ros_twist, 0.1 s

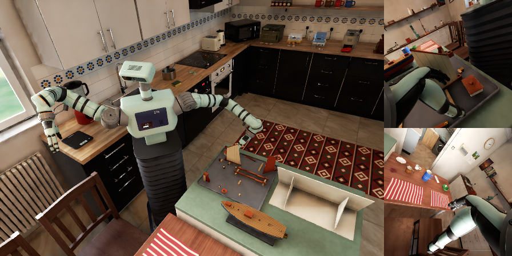R 312 -443 541, 0 0 -100, 100 0 0, 81, tips 13 -10 103, 18 89 104, 3 90 105. L 153 547 87, -31 -22 -93, -60 80 1, 67, tips 13 0 104, 20 -79 105, 5 -79 105. Base. Camera 1267 -38 1164, -79 19 -58, 28 96 -7

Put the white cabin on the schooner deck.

right_twist: {linear: {x: 0.000, y: 0.000, z: 0.000}, angular: {x: 0.00, y: 0.00, z: 0.00}}
right_gripper: {position: 0.081}
right_thumb: {thumb_x: 0.000, thumb_y: 0.000, thumb_z: 0.000}
right_index: {index_x: 0.000, index_y: 0.000, index_z: 0.000}
right_middle: {middle_x: 0.000, middle_y: 0.000, middle_z: 0.000}
left_twist: {linear: {x: -0.078, y: -0.107, z: -0.030}, angular: {x: -0.04, y: 0.05, z: -0.33}}
left_gripper: {position: 0.067}
left_thumb: {thumb_x: 0.000, thumb_y: 0.000, thumb_z: 0.000}
left_index: {index_x: 0.000, index_y: 0.000, index_z: 0.000}
left_middle: {middle_x: 0.000, middle_y: 0.000, middle_z: 0.000}
cmd_vel: {linear: {x: 0.000, y: 0.000}, angular: {z: 0.00}}
